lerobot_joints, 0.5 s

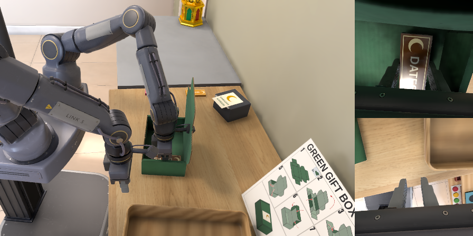R joints 32 19 28 120 -42 44 21, 389 -270 121, 9 1 -100, 7 -100 -1, 24. L joints -19 68 20 80 -53 53 70, 495 -76 19, 9 1 -100, 6 -100 0, 47. Torso joints 468. Base. Camera 507 -795 842, 1 76 -65, 99 6 9
{"right_j1.pos": 31.9, "right_j2.pos": 18.8, "right_j3.pos": 28.4, "right_j4.pos": 120.4, "right_j5.pos": -42.1, "right_j6.pos": 43.7, "right_j7.pos": 21.1, "right_grip.pos": 22, "left_j1.pos": -18.8, "left_j2.pos": 68.0, "left_j3.pos": 20.2, "left_j4.pos": 80.0, "left_j5.pos": -52.5, "left_j6.pos": 52.9, "left_j7.pos": 70.3, "left_grip.pos": 42, "t1.pos": 468.4, "forward.pos": 0.0, "left.pos": 0.0, "turn_left.pos": 0.0}

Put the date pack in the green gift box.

{"right_j1.pos": 31.9, "right_j2.pos": 18.8, "right_j3.pos": 28.4, "right_j4.pos": 120.4, "right_j5.pos": -42.1, "right_j6.pos": 43.7, "right_j7.pos": 21.1, "right_grip.pos": 22, "left_j1.pos": -18.8, "left_j2.pos": 68.0, "left_j3.pos": 20.2, "left_j4.pos": 80.1, "left_j5.pos": -52.5, "left_j6.pos": 52.8, "left_j7.pos": 70.3, "left_grip.pos": 56, "t1.pos": 468.4, "forward.pos": -0.1, "left.pos": -0.1, "turn_left.pos": 0.0}
